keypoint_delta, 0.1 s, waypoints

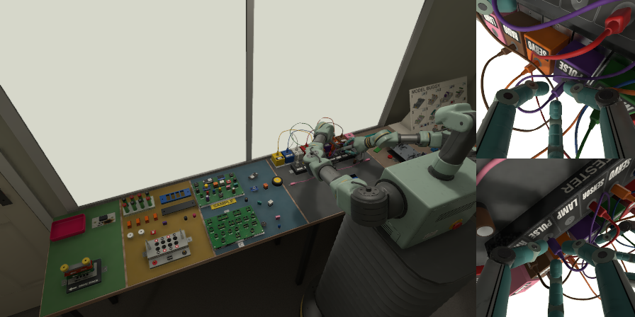R 581 1039 1215, -47 70 54, -59 -70 40, 23, tips 0 -21 147, 15 9 147, -17 10 147. L 477 1015 1279, 29 72 64, -28 70 -66, 23, tips 0 21 148, 16 -9 147, -16 -9 147. Base. Camera 1099, -1 67 74, 100 2 0

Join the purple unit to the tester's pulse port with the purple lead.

R499493500497496503502502499t500502500i500500500m500499500 L499494500503495505501501498t500498499i500500500m500499500 B500500500
